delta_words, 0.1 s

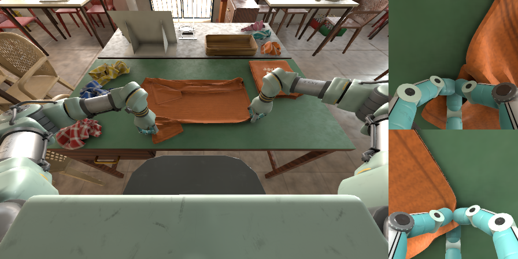R 318 561 415, 3 100 0, 50 -2 -87, 1, tips 0 -9 143, 7 4 143, -7 4 143. L -217 560 334, -2 100 -2, -5 2 100, 0, tips 0 8 142, 5 -1 142, -5 -1 142. Base. Head 0 58. Camera 1374, 0 85 53, 100 0 0

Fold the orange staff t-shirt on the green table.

R left 2 away 1 open 24t500522485i472484474m528484475 L right 1 away 2 open 2t500504504i502497504m498497505 B500500500 E499499
